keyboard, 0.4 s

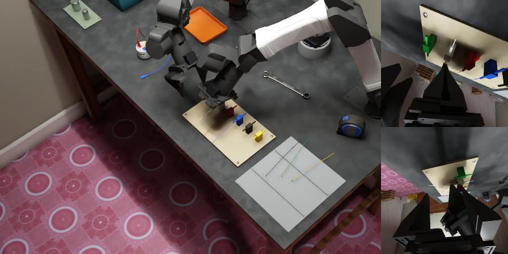R -90 1042 909, 36 82 -45, 78 0 62, 75. L -27 1087 867, -51 85 -13, 62 26 -74, 1. Camera 1933, -7 81 59, 100 9 0

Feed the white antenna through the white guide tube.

L> x1
